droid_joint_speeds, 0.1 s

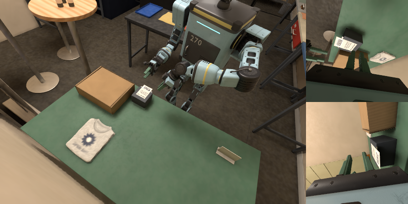R joints -8 14 -14 116 -11 -7 110, 437 -178 147, 96 28 1, 1 0 -100, 32. L joints 100 25 -105 102 -110 52 27, 487 10 205, 35 -35 -87, 83 54 12, 13. Torso joints 517. Base. Camera 1002 370 900, -47 -36 -81, -71 69 10

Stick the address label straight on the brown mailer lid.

[0.01, 0.00, 0.00, -0.01, 0.01, 0.00, 0.00, 0.71, 0.00, -0.01, 0.00, -0.02, 0.01, 0.00, -0.01, 0.88, 0.000, -0.094, 0.110, -0.01]
